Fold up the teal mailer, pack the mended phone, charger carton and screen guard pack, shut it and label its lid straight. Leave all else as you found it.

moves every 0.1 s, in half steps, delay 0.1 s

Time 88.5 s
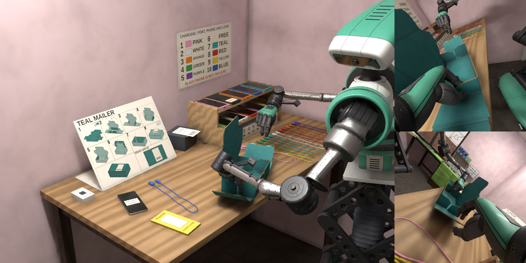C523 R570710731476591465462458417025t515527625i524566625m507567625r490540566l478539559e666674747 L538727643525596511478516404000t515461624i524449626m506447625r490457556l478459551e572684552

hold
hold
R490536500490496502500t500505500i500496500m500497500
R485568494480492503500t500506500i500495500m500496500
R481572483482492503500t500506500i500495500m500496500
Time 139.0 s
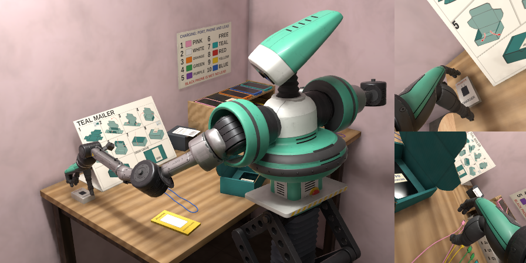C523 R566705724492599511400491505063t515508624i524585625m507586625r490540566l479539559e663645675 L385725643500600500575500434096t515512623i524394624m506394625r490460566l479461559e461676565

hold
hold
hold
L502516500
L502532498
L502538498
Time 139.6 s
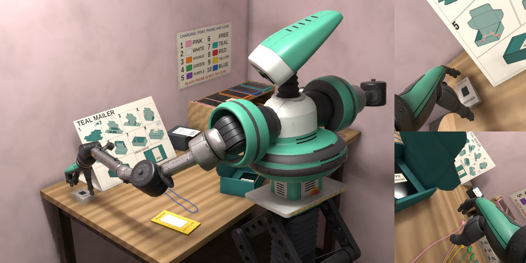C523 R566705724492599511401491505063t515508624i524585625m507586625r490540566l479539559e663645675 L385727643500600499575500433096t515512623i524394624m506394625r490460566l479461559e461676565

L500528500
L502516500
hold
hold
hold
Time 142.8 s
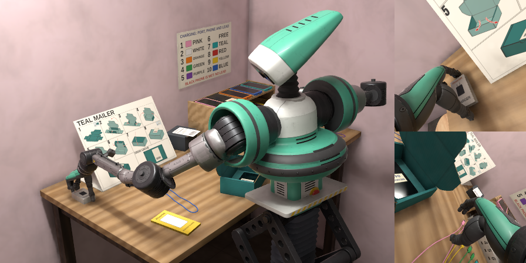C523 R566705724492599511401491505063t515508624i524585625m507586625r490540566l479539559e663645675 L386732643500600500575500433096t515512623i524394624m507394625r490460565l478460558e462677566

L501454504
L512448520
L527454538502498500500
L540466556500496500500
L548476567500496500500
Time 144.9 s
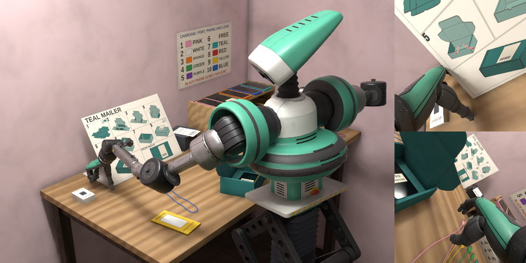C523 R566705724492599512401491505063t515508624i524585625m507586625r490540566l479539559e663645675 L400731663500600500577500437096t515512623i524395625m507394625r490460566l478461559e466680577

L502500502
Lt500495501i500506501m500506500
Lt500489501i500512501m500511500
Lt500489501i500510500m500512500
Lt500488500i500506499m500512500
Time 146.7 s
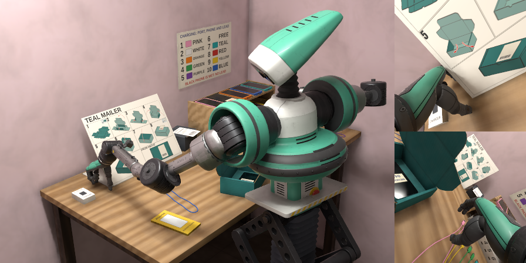C523 R566705724492599512400491505063t515508624i524585625m507586625r490540566l479539559e663645675 L400732663500600501578500437091t515505625i524399626m507401626r490460566l479461560e466680577

hold
hold
hold
L500490502
L500470502
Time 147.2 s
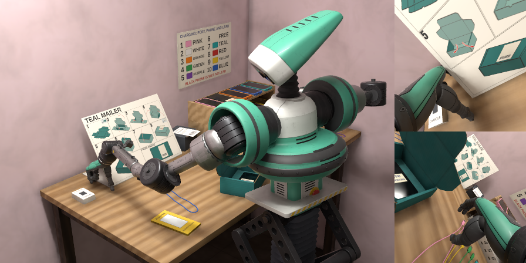C523 R566705724492599512400491505063t515508624i524585625m507586625r490540566l479539559e663645675 L400732663500600501578500437096t515513623i524395624m507394626r490460566l479461560e466680577

L497454496
L489450486
L478460467500504500500
L467470451500506500500e479484463
L462478442500506500500
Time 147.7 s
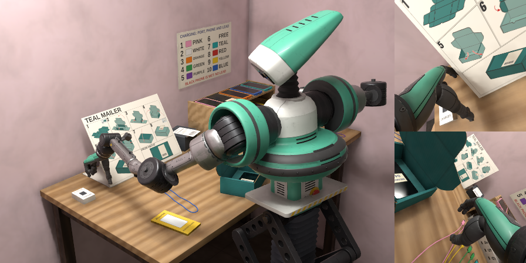C523 R566705725492599511401491505063t515508624i524585625m507586625r490540566l479539559e663645675 L397722659500600500576500435096t515513623i524394624m507394626r490460566l479461560e463677572

L459482438500506500500
L459486438500506500500
L461492440500506500500
L470510452
L481534471500502498500
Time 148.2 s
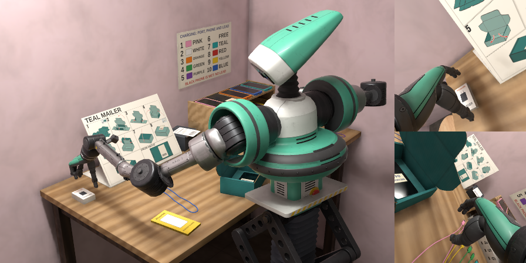C523 R566705724492599511401491505063t515508624i524585625m507586625r490540566l479539559e663645675 L387719644500600500573500432096t515513623i524394624m507394626r490460566l479461560e460675563

L492538489
L500522498
hold
L502500500
hold
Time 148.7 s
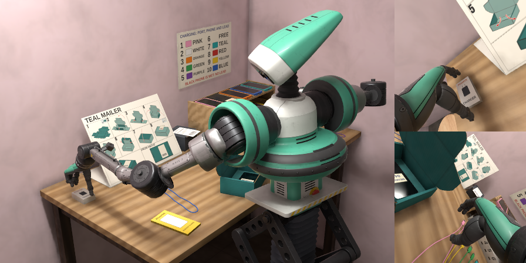C523 R566705725492599511400491505063t515508624i524585625m507586625r490540566l479539559e663645675 L386724642500600500573500431096t515513623i524394624m507394626r490460566l479461560e460676563

hold
hold
L502516500
L504532499500498500500
L504538499
L500528502
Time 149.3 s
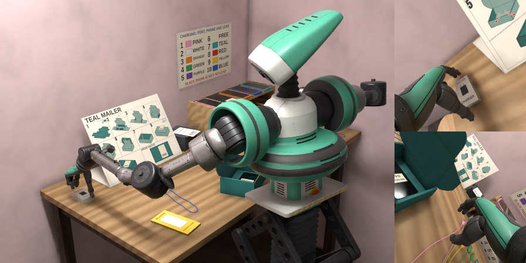C523 R566705724492599511401491505063t515508624i524585625m507586625r490540566l479539559e663645675 L386729642501600500573500432096t515513623i524394624m507394626r490460566l479461560e461677564

L500514500
L500504500
hold
hold
Lt500497501i500507501m500503500
Lt500492502i500513502m500508500
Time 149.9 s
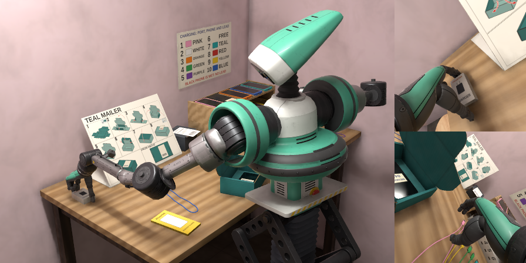C523 R566705724492599511401491505063t515508624i524585625m507586625r490540566l479539559e663645675 L386732642500600500573500432096t515513623i524395624m507394626r490460566l479461560e462677564

Lt500489502i500515501m500511500
Lt500489501i500512500m500511500
Lt500490500i500508500m500511500
Lt500501500i500499500m500499500
Lt501494502i500503501m499500500r500500498l500500499
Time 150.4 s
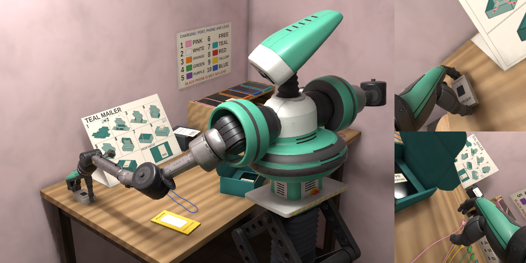C523 R566705724492599511400491505063t515508624i524585625m507586625r490540566l479539559e663645675 L386732642500600500573500432077t515502624i524410625m506409626r490460566l479461560e462677564

Lt501485502i499508501m500504500r500500497l500500497
Lt501478501i499511500m500509499r500500497l501500497
Lt501481501i499512500r500500497
L500500500t501481500i499514499m500508499r500500497l501499498
Lr500500497l501500498
Li499513500r500500497l500500498
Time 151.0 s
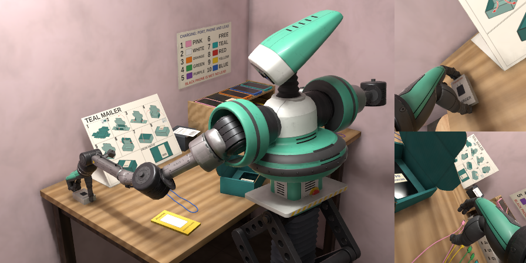C523 R566705724492599511400491505063t515508624i524585625m507586625r490540566l479539559e663645675 L386732642500600500573500432075t515500625i524410625m506409625r490460561l479460555e462678564

Lr500500497l500500498
L500492500
L500478500r500499498l500499498
L500458500
L500440500
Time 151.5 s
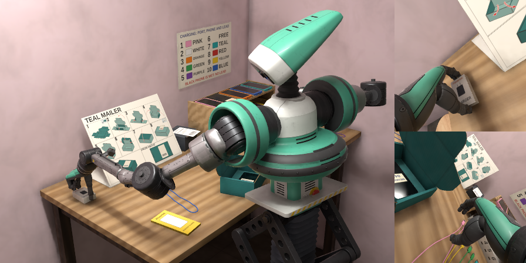C523 R566705725492599511400491505063t515508624i524585625m507586625r490540566l479539559e663645675 L386728642500600500573500432075t515500625i524410625m506409625r490459558l479460552e461677563

L500428500r500499499l500499499
L500422500
L507434493500508500500
L517458481500522502500r499499499
L527480471501534504500
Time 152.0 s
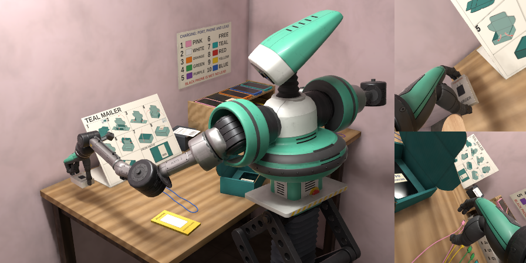C523 R566705725492599511401491505063t515508624i524585625m507586625r490540566l479539559e663645675 L388712641499600500569501428075t515499625i524410625m506409625r490458557l478459551e459673559

L533488466503538504500
L533486466503538504500
L533488466503538504500
L533486466503538504500
L533488466503538504500
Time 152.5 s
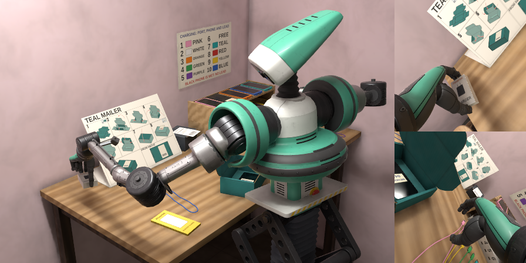C523 R566705724492599511401491505063t515508624i524585625m507586625r490540566l479539559e663645675 L395709632495600503542505409075t515499625i524410625m506409625r490458556l478459551e460673545

L531486466501538504500e502484453
L531488466501538504500
L531488466503538504500
L533486466502538502500
L533486466502540502500
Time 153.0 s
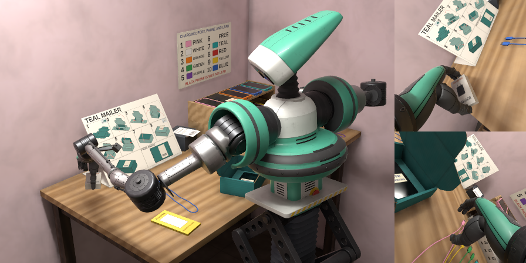C523 R566705724492599511401491505063t515508624i524585625m507586625r490540566l479539559e663645675 L403706624492599507511508401075t515499625i524410625m506409625r490458556l478459551e461669534

L533486466503540504500
L533488466501538504500
L531488466501538504500
L524490474500530502500
L514496485502516500500
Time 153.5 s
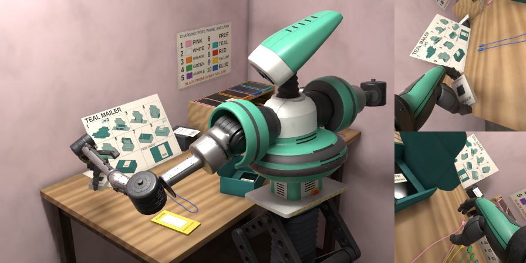C523 R566705724492599511401491505063t515508624i524585625m507586625r490540566l479539559e663645675 L411703616491599511479509403075t515499625i524410625m506409625r490458556l478459551e463667528

hold
hold
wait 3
L500500498
L500500498498500500500
hold
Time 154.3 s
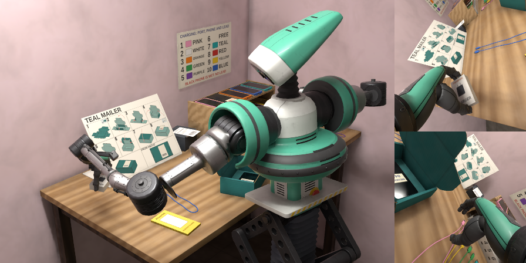C523 R566705724492599511401491505063t515508624i524585625m507586625r490540566l479539559e663645675 L411703615492599511477509403075t515499625i524410625m506409625r490458556l478459551e463667527

hold
hold
B497497503
B491490509
B484482517
B478476524
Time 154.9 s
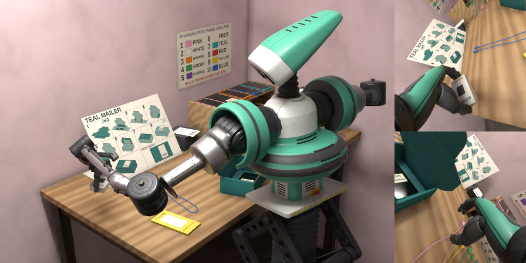C523 R566705724492599511400492503063t515508624i524585625m507586625r490540566l479539559e666645677 L413704613492599511478509403075t515499625i524410625m506409625r490458556l478459551e469667524

B472470529
Lt500481501m500507500r500499499 B468465534
B465461537
B464460539
B464459539
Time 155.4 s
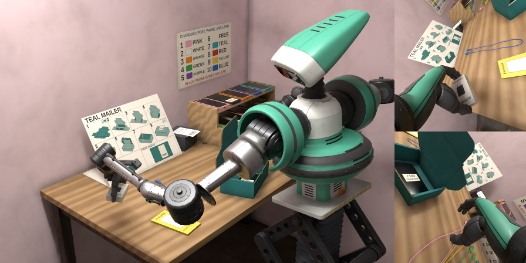C523 R574705721491599510401491492063t515508624i524585625m507586625r490540566l479539559e678645686 L434703593491599510489509401075t515500625i524410625m506409625r490457556l478459551e500667511

B465460538
B467463535
B471468531
B476474526
B481480519
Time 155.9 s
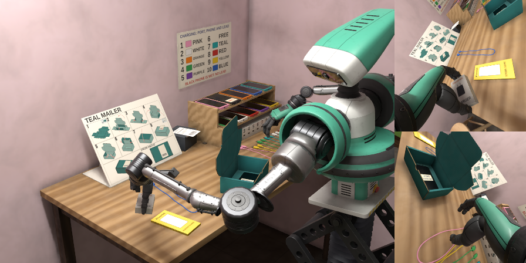C523 R582705719489599509402491480063t515508624i524585625m507586625r490540566l479539559e688645696 L459702575489599509501509400075t515500625i524410625m506409625r490457556l478459551e532667502

B488487512
hold
hold
hold
hold
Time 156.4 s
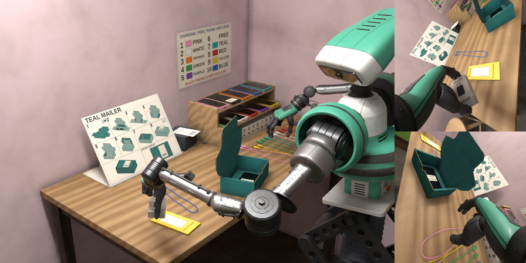C523 R583705719489599509403491477063t515508624i524585625m507586625r490540566l479539559e690645698 L464703571489599508504509400075t515500625i524410625m506409625r490457556l478459551e538667501

hold
hold
hold
Lt502481501
hold
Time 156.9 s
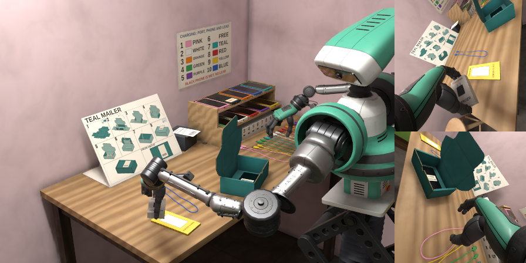C523 R584705719489599509403491477063t515508624i524585625m507586625r490540566l479539559e690645698 L464703571489599508504509400075t515500625i524410625m506409625r490457556l478459551e538667501

hold
L507498505500498500500
L537500528500488500500
L570502555500478498500
L594502573501474496500
